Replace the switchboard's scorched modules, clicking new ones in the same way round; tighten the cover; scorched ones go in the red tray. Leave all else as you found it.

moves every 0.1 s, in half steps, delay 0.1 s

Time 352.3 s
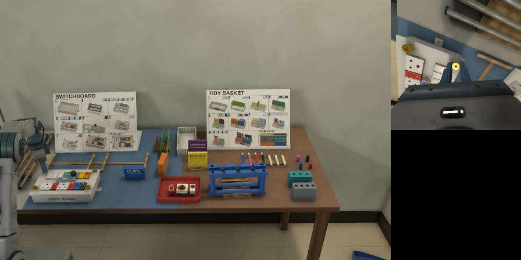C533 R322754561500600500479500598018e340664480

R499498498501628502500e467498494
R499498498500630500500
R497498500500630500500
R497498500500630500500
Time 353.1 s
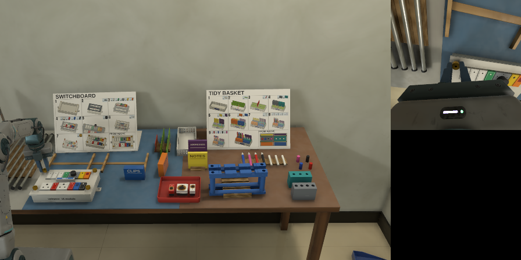C533 R322754561500600500600500500018e328664479

R499498498501630502500e501500502
R499498498501630502500
R497498500501630502500e498500501
R497498500501630502500e504500502
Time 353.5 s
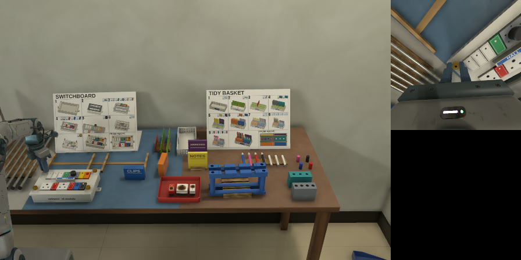C533 R322754561501600500562500422017e327664479

R497498500501628502500e506498501
R497498500501628502500e502500499
R497498500503630500500e502498499
R497498500503630500500
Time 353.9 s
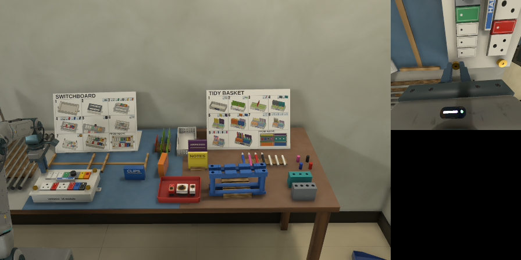C533 R322754561500600500479500402017e328664479

R499498498503630500500e500498497
R499498498501622502500
R500500500500500500500e500500500
hold
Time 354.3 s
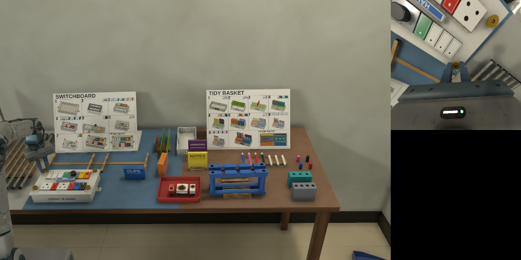C533 R322754561500600500426500433017e327664479

hold
hold
hold
R500498500500490500515
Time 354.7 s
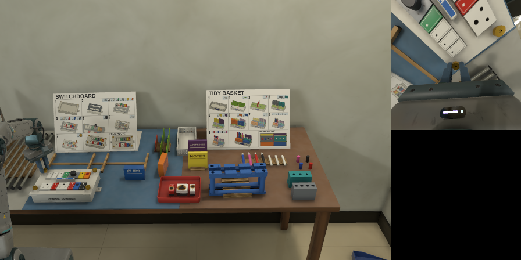C533 R322754561500600500438500421017e327664479

R499496498500450500500
R499494498500404500500
R502494499500378500500
R502494499500370500500
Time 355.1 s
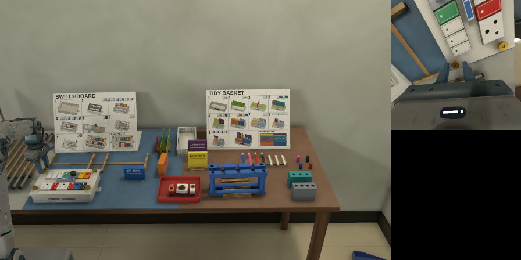C533 R322753561500600500487500401032e331664479

R502498499500370500500
R500500500500370500500
R500500500499370498500
R500500500499370498500
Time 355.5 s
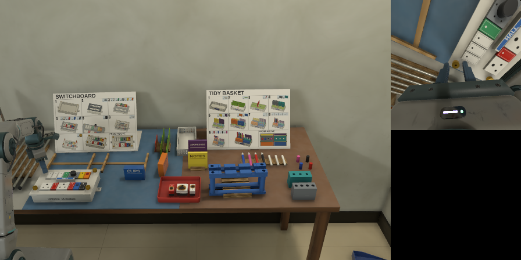C533 R322753561500600500570500428032e337663479

R500500500499370498500
R500500500498372501500
R500498500498372501500
R502500499499370498500e522504505
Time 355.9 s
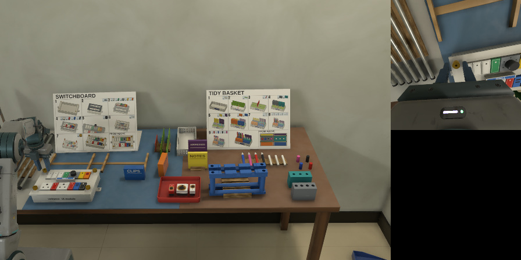C533 R322753561500600500600500509032e343664480

R502500499499370498500
R499500498499370498500
R503500500500370500500
R500500500500370500500
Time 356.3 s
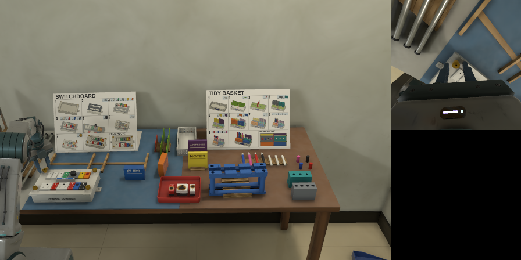C533 R322753561500600500555500584032e348665481

R500500500500370500500
R500502500499370498500
R502502499499370498500
R500502500497372500500
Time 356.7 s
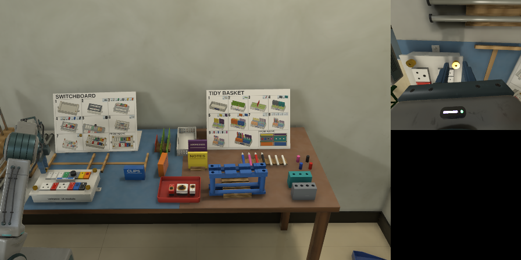C533 R322753561500600500468500595032e355668483

R500504500498372501500
R500504500500370500500
R502502499500370500500
R500500500499386498468
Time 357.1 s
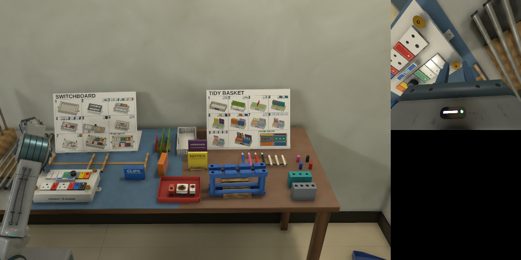C533 R322753561500600500406500535032e362672486

R500500500500470500500
R502500499500562500500
R502500499500618500500
R502500499500630500500
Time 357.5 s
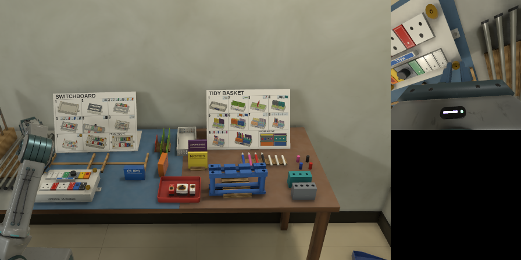C533 R322753561500600500414500550019e361671485

R500500500501632502500
R499500498503632500500
R499500498503630500500
R499500498502630499500
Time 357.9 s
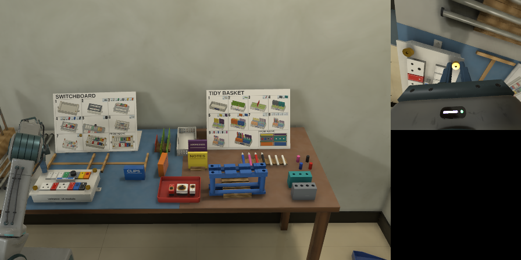C533 R322753561500600500486500599019e354668483

R500500500501630502500e460486489
R500500500501630502500
R500500500502630499500
R499500498502630499500
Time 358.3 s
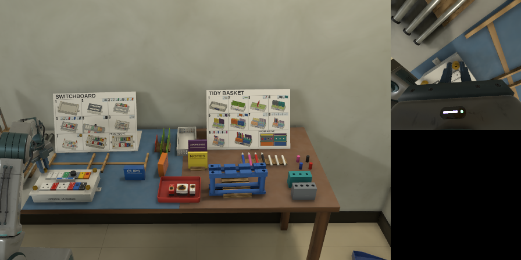C533 R322754561500600500569500573019e347665482

R499498498502630499500
R499498498502628499500
R499498498500628500500
R499498498500630500500
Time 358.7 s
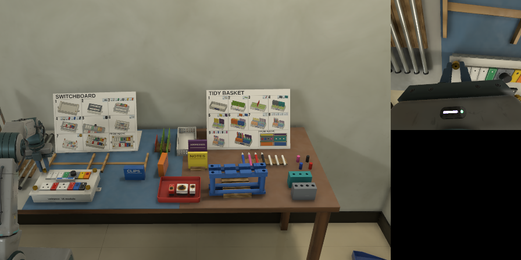C533 R322754561500600500600500492019e341664480

R499498498500630500500
R499498498503630500500
R499498498503630500500
R499498498501630502500
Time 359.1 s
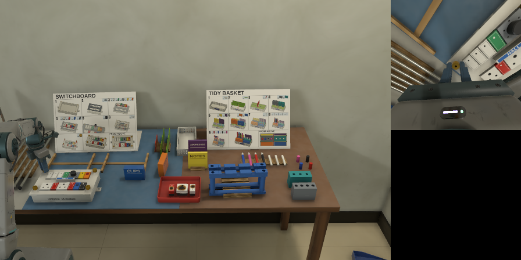C533 R322754561500600500556500417019e336664479

R499498498501630502500
R499498498501620502500
R499498498500580500500
hold
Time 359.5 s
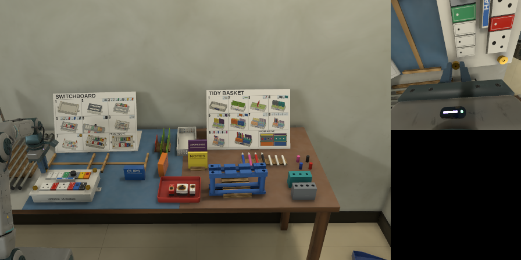C533 R322754561500600500482500402019e331664479

hold
R499498498500500500500
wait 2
R499496498500450500513e503498497
R499494498500400500500
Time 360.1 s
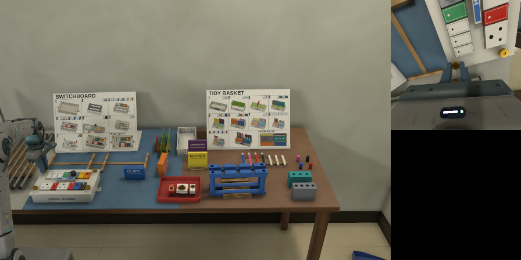C533 R322754561500600500480500402019e331664479

R499494498500370500500
R503498500500368500500
R500500500500370500500
R500498500500370500500
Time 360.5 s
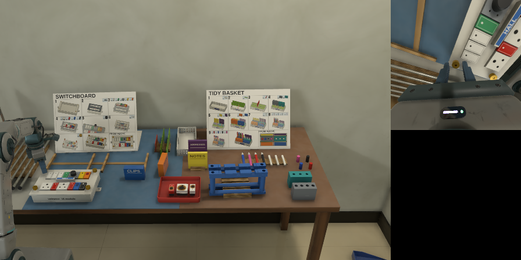C533 R322753561500600500562500421032e336664479

R500500500499370498500
R503500500499370498500
R502500499499372498500
R502500499500372500500
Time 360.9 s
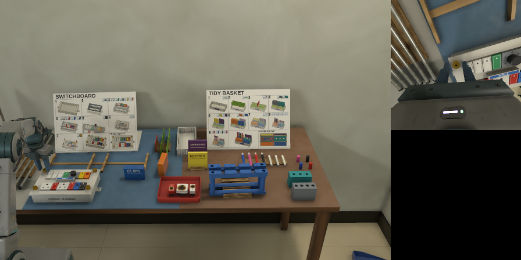C533 R322753561500600500600500499032e342664480

R500500500497370500500
R500500500497370500500
R500500500499370498500
R500500497500370500500e524506504
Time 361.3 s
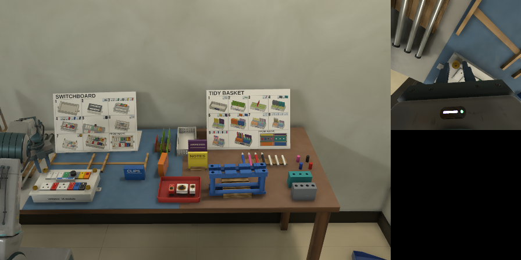C533 R322753561500600500563500577032e349666482

R500500500500370500500
R500502500500370500500
R500502500500372500500
R502502499499372498500
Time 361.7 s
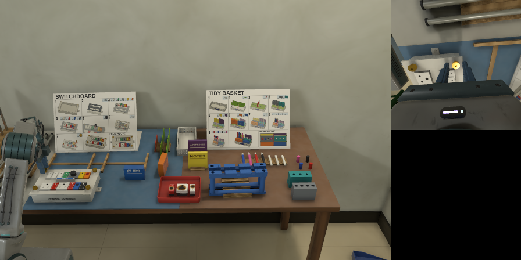C533 R322753561500600500479500598032e354668483

R500504500499370498500
R500504500497370500500
R500502500498370501500
R501500502500388500468
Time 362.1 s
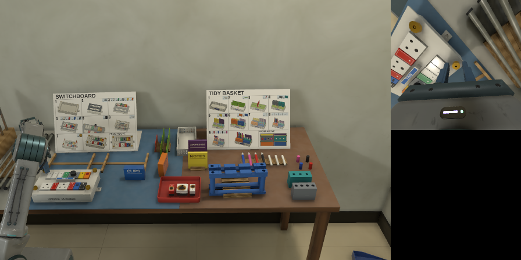C533 R322754561500600500411500545032e361672486

R502500499500470500500
R499500498500562500500
R502500499500618500500
R500500497500630500500
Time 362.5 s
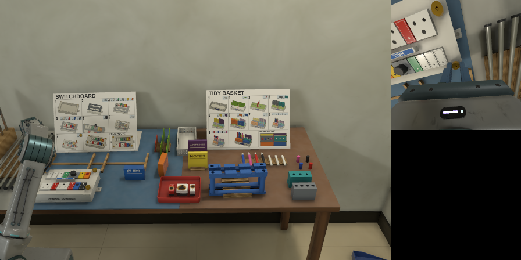C533 R322753561500600500409500541019e360671485

R499500498501632502500
R499500498503630500500
R499500498502630499500
R499500498500630500500
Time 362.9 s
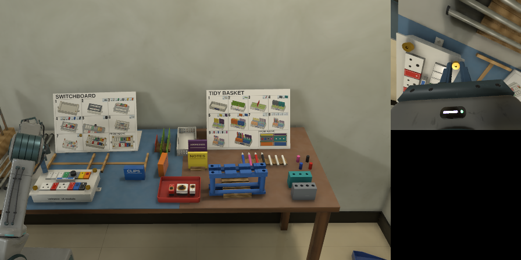C533 R322754561500600500475500597019e353668483

R499500498501630502500
R499500498501630502500
R499500498502630499500
R499498498502630499500
